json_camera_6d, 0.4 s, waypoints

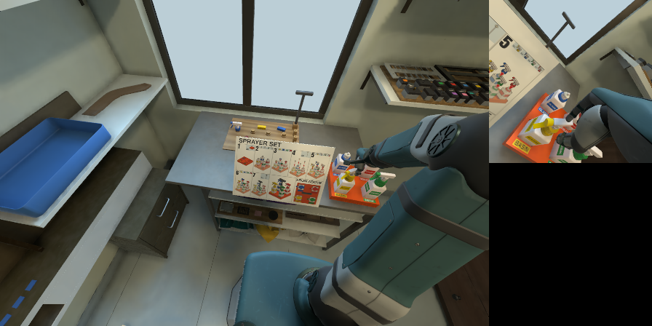R 460 25 743, 16 65 74, 34 -74 58, 15, tips 15 26 125, 15 68 127, 6 44 74. Base. Camera 825, 0 -61 -79
{"arm": {"position": [0.460, 0.025, 0.743], "rotation": [-0.927, -0.156, 0.341, 0.338, -0.741, 0.580], "gripper": 0.015, "thumb": [0.015, 0.026, 0.125], "index": [0.015, 0.068, 0.127], "middle": [0.006, 0.044, 0.074]}, "base": [0.000, 0.000, 0.000]}

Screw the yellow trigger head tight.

{"arm": {"position": [0.471, 0.011, 0.754], "rotation": [-0.930, -0.136, 0.342, 0.323, -0.747, 0.582], "gripper": 0.020, "thumb": [0.015, 0.023, 0.124], "index": [0.015, 0.071, 0.126], "middle": [0.006, 0.044, 0.075]}, "base": [0.000, 0.000, 0.000]}
